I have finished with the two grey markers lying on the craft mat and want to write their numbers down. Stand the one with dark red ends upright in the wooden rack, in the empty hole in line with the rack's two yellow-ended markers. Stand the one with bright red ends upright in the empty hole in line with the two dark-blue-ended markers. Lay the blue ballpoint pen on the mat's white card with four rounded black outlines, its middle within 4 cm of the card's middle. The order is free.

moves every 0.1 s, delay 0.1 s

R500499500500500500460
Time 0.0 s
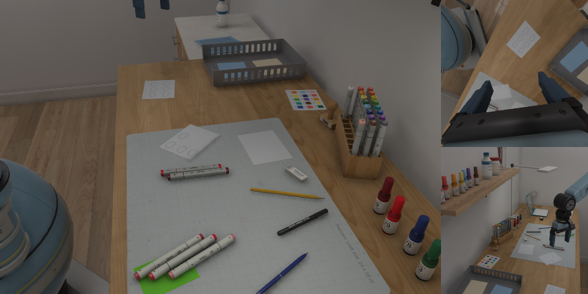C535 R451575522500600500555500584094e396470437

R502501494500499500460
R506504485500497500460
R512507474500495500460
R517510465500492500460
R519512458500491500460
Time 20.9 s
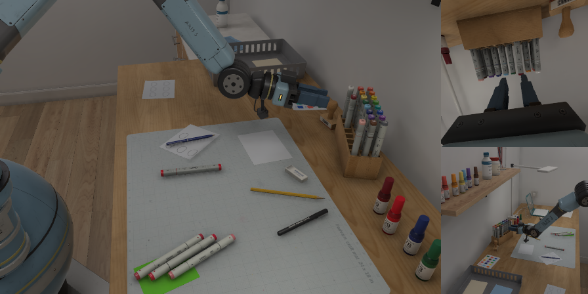C535 R562609453596525488511504599028e431509469

R468511488499499520500
R468511488499499519500
R467511488499498519500
R467511488499498520500
R467510488500498520500
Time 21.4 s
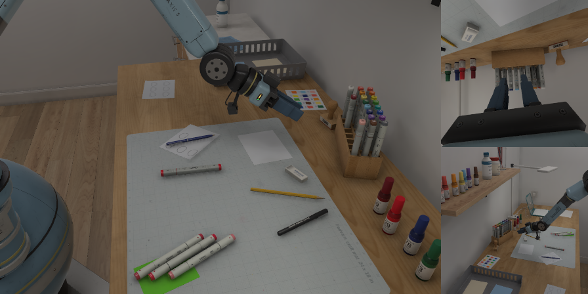C535 R544615447582557490506509599028e426495458

R467510489500497520500
R467509488500497519500
R466510489500497519500
R466509489500497520500
R466509488500497520500
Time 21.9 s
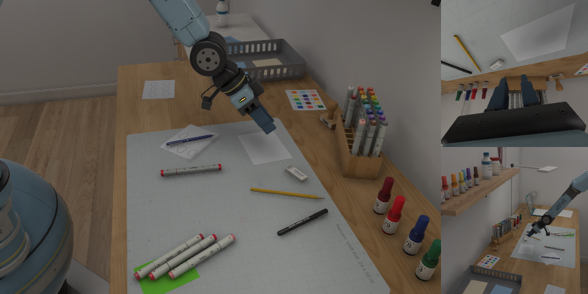C535 R526622441557582494497510599028e423486445

R466509488501497519500
R467509489501497519500
R467509489501497520500
R467511490501497520500
R470516490502497518500
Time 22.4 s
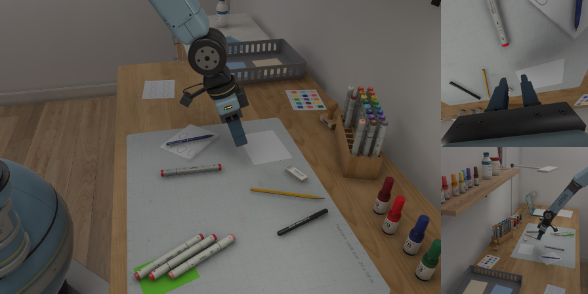C535 R508627435525597498488505599028e426482435

R474521492502497517500
R482520493501498514500
R489517497500499509500
R494509499500500505500
R498502500
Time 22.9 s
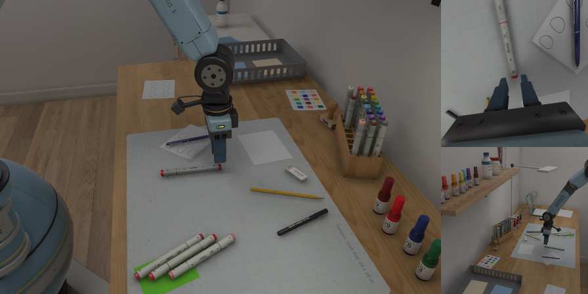C535 R498636431502600500484500599028e434486432

R500499499500500500500
hold
R500499500
R500503500
R500508499
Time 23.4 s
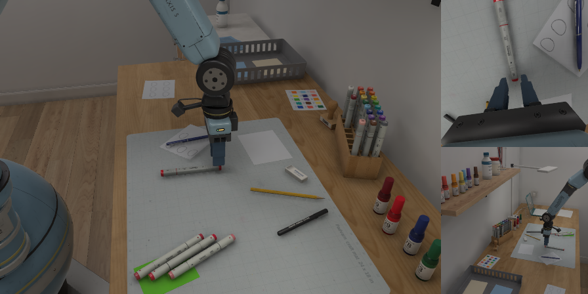C535 R497637431500600500484500599028e435487432

R500511499
R500511500
R500510501
R500509500
R499505500
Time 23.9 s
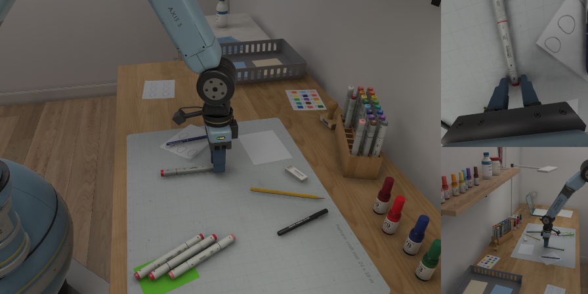C535 R498643431500600500484500599028e439490433

hold
hold
hold
R500498500500500500472
hold
hold
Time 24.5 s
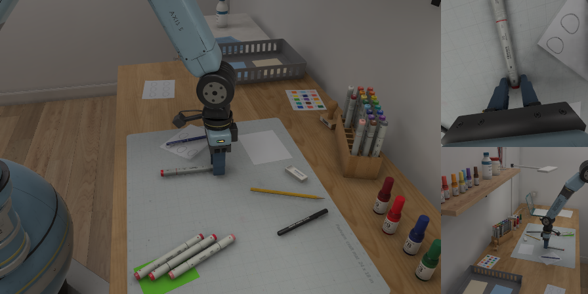C535 R497645431500600500484500599023e440491433

hold
hold
hold
R500494500500500499500
R501486501501500496500
R502474501501500493500
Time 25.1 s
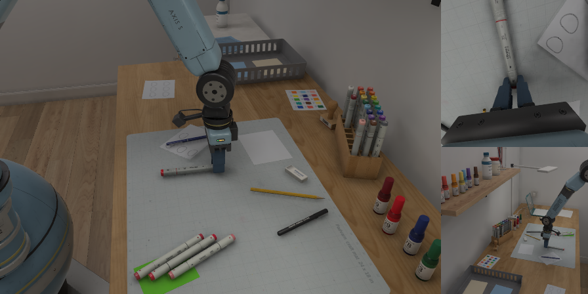C535 R498642431502600501484500599015e438489432

R505462501501501489500
R510458501501501486500
R517461502501501485500
R523468503501502484500
R526474503501502484500
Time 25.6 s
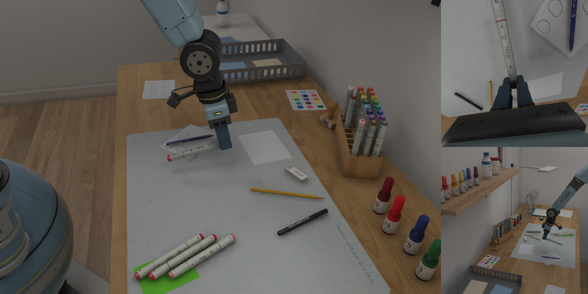C535 R505623432527596502486502599015e423477427

R525481502501502487500
R519487502500501490500
R512492502500501493500
hold
hold
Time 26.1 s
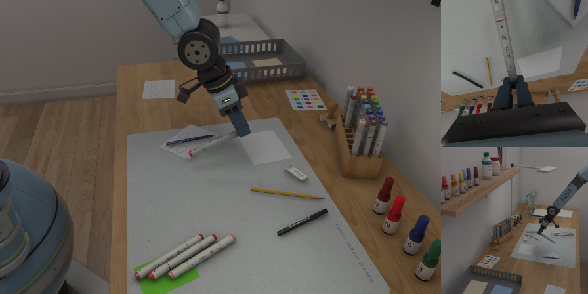C535 R514617433542591502489503599015e421476427

hold
hold
hold
R500500500
hold
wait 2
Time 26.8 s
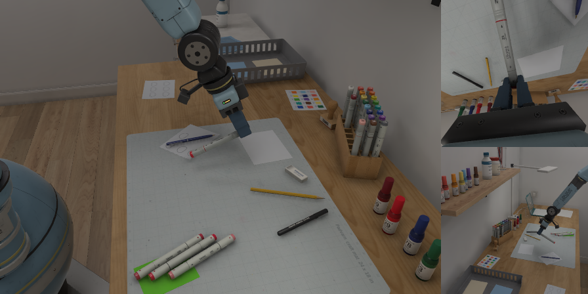C535 R514618432542591502489503599015e421476427

R507495502500500497500
R516492502500501493500
R525488503500502488500
R531485504500503484500
R534483504500503483500
R536482504500503483500
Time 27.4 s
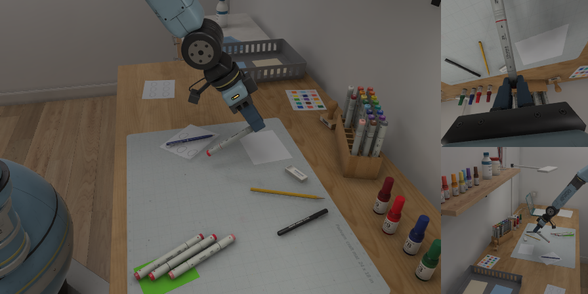C535 R524613434556583501492504600015e422477429

R536481504501503482500e510507503
R535481505501503482500e512508503
R535482504500503482500e513510506
R535482505500503482500
R535481504500503482500
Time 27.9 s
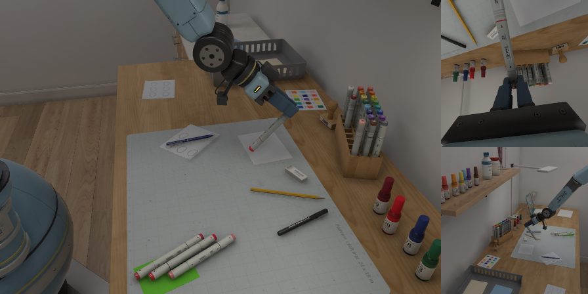C535 R545603436581558497500505600015e429483433

R534481504500503482500
R534480504500503482500
R533480504500503482500
R533481504500503482500
R533482504500503482500
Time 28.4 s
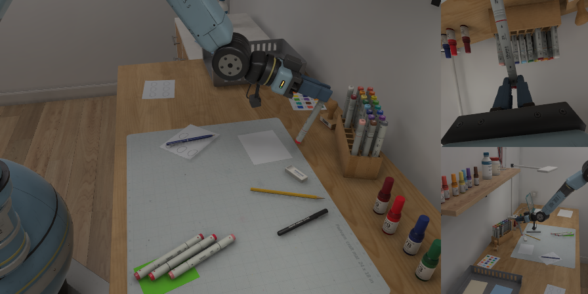C535 R562594438594532492507504600015e435490438

R534487503501503483500
R533493502501503484500
R526501500500502487500
R518506499500502491500
R509505499500501496500
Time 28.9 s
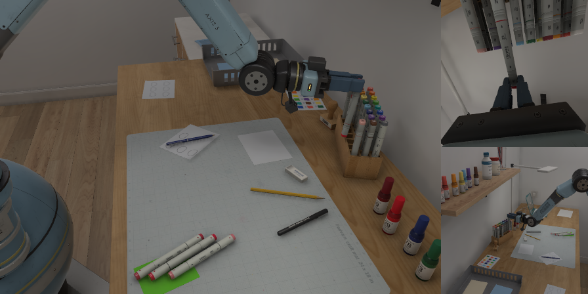C535 R579590439599504487513501599015e447504445

hold
hold
hold
hold
hold
R499501500
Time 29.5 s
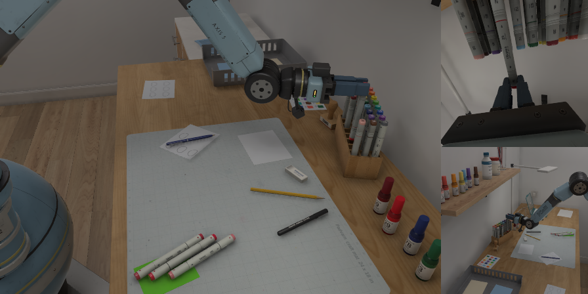C535 R582592439599500486514500599015e450508446

R499503500
R500505500
R500507500
R500514500
R499521500e508516508
